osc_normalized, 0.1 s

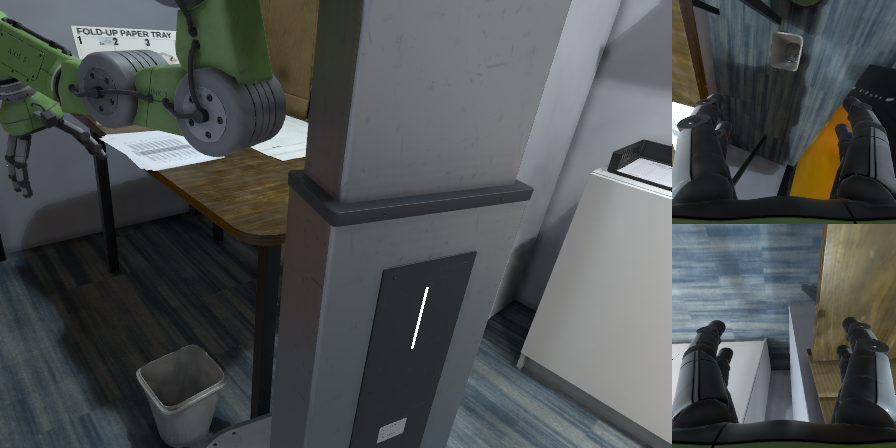R 322 -529 823, 0 0 -100, 97 25 0, 126, tips 18 -74 147, 18 74 147, -18 74 147, -18 -74 146. L 457 377 830, 10 -29 -95, -39 87 -30, 126, tips 18 74 147, 18 -74 147, -18 -74 147, -18 74 147. Base. Camera -501 335 1182, 76 -47 -44, -47 -88 12

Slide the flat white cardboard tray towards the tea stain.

[0.125, 0.102, 0.003, 0.001, -0.002, 0.208, -1.00, 0.000, 0.000, 0.000, 0.000, 0.000, 0.000, 0.000, 0.000, 0.000, 0.000, 0.000, 0.000, 0.062, -0.155, -0.001, 0.019, 0.020, 0.118, -1.00, 0.000, 0.000, 0.000, 0.000, 0.000, 0.000, 0.000, 0.000, 0.000, 0.000, 0.000, 0.000, 0.000, 0.000, 0.000]
